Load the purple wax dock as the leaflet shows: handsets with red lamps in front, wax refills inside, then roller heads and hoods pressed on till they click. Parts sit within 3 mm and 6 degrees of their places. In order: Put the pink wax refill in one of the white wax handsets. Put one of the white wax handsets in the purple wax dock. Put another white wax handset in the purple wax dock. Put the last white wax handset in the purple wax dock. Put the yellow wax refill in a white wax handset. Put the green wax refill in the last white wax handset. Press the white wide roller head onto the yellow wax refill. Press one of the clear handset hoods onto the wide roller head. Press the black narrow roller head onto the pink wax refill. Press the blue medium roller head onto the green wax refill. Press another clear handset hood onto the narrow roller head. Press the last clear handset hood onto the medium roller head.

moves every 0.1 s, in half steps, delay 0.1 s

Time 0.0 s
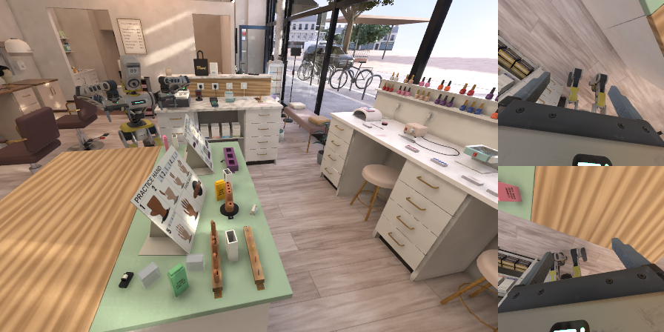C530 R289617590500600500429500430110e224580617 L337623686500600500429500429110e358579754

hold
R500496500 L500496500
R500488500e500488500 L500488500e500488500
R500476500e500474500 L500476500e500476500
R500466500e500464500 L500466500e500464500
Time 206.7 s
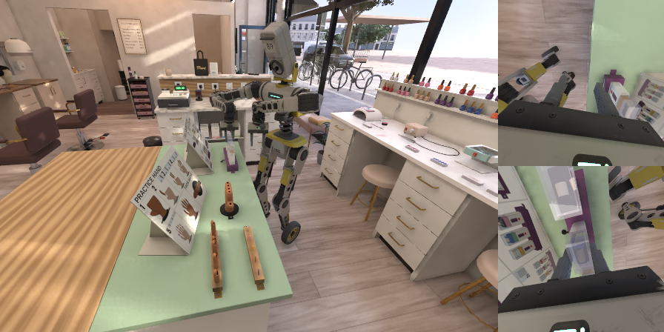C530 R474640560500600500598500519033e446588627 L517628519500600500400500501052e565554468

R500492500
R500488500
hold
hold
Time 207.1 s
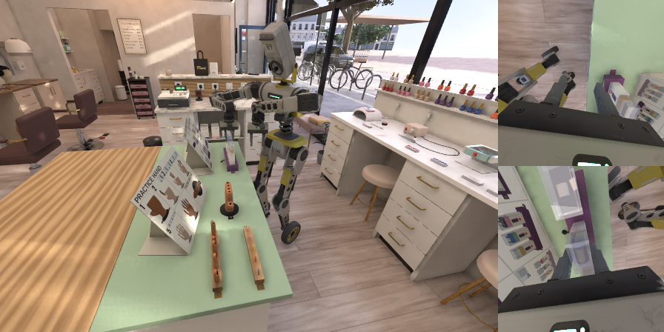C530 R474639560500600500598500519033e446588627 L517628519500600500400500501052e565554468

R500496500
hold
hold
hold
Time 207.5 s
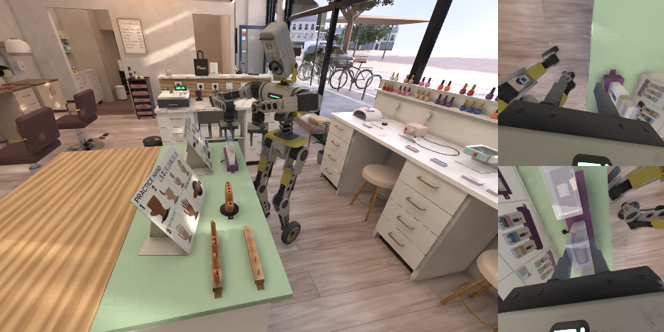C530 R474639560500600500598500519033e446588627 L517628519500600500400500501052e565554468

R500506500
R500512500500500500519
hold
hold
hold
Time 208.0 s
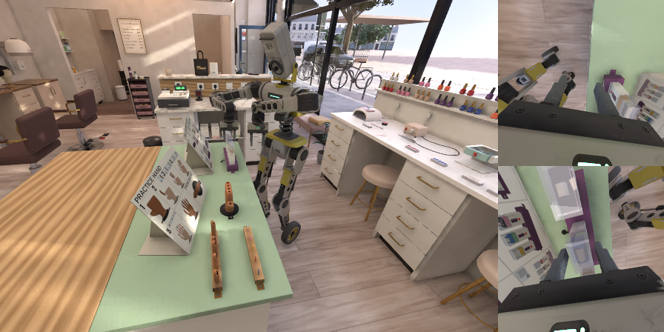C530 R474640560500600500598500519052e446588627 L517628519500600500400500501052e565554468

R500498500
R500484500
R500462500
R506428500
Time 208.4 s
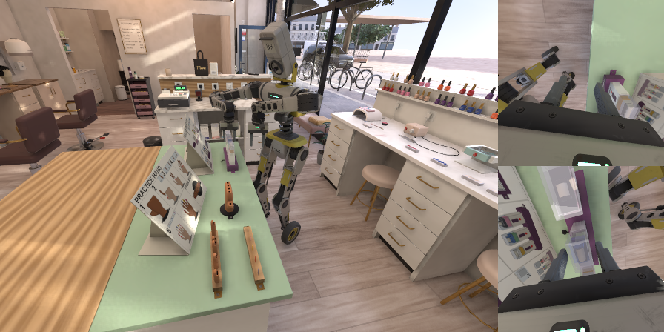C530 R474639560500600500598500519052e446588627 L517628519500600500400500501052e565554468

R513404502
R535406507e492456473
R555424511e492444470
R555456511e495454473
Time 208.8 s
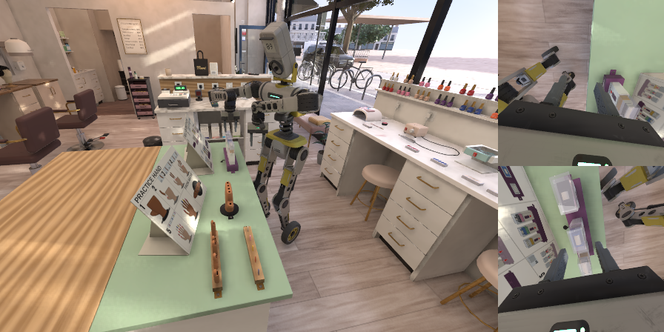C530 R478621561500600499598500519052e445580624 L517628519500600500400500501052e565554468

R541484507
R521498503
hold
hold
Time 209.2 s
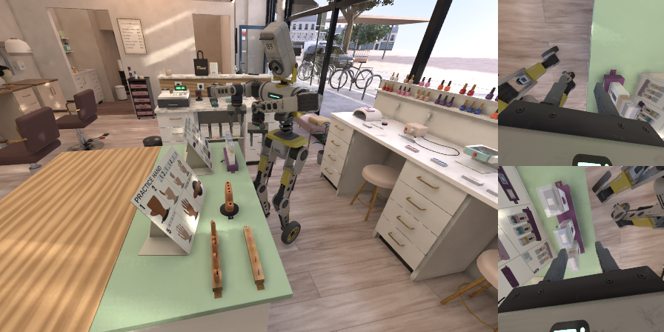C530 R487615562500600500598500519052e444574619 L517628519500600500400500501052e565554468

hold
hold
hold
hold
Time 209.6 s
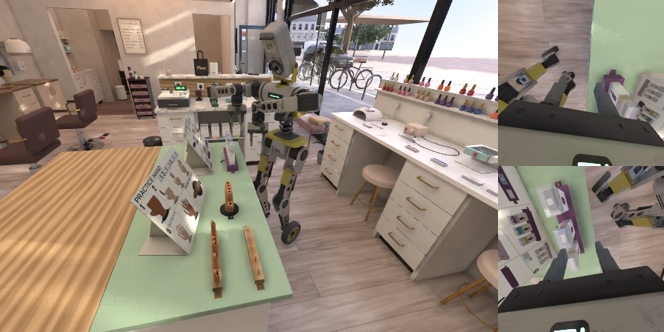C530 R487615562500600500598500519052e444574619 L517628519500600500400500501052e565554468

hold
hold
hold
hold
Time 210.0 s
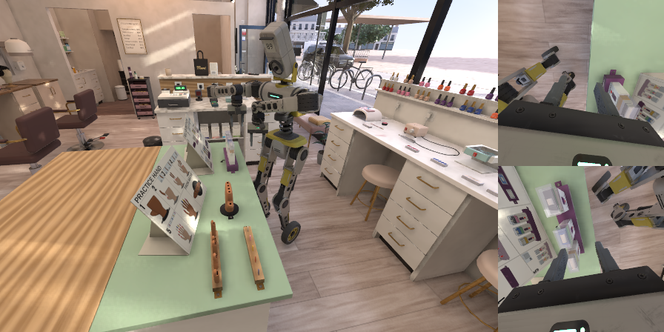C530 R486615562500600500598500519052e444574619 L517628519500600500400500501052e565554468

done
